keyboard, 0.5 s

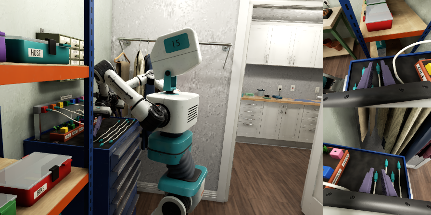R -290 369 1580, 8 70 71, 99 0 -11, 25. L -343 368 1100, -8 71 -70, -99 -1 11, 25. Base. Camera 427, 1 18 98, 100 -6 0

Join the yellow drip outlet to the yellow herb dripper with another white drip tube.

R> d1 f37 s2 q1 L> f38 s1 q1
